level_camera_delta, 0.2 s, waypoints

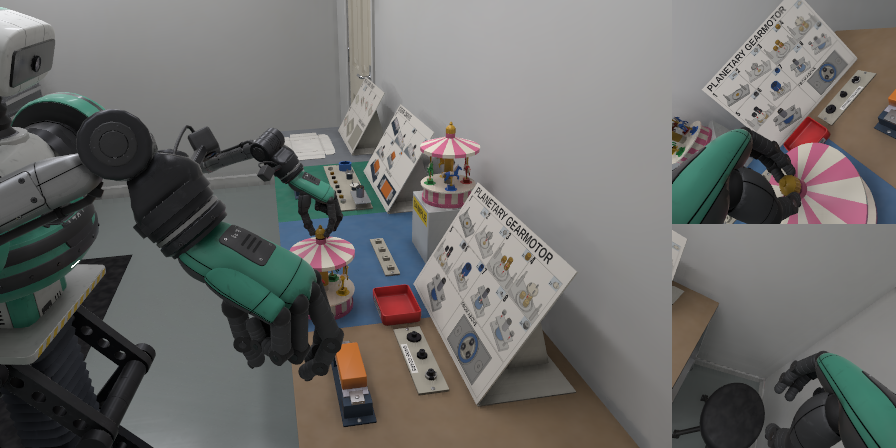R -61 302 368, -1 100 -1, 98 0 -19, 34, tips 15 22 124, 24 72 126, 6 71 125, -10 40 66, -21 39 60. L -57 510 1050, 1 100 1, -99 0 13, 18, tips 16 -30 124, 24 -62 126, 6 -63 125, -10 -43 56, -22 -42 51. Base. Camera 1512, -2 43 90, 100 4 0

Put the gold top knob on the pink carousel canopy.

R501500500500499500501t499500500r500500500l500500500 L499503500500551500485t502488497i499508498m500505498r500500500l501501501 B500500500
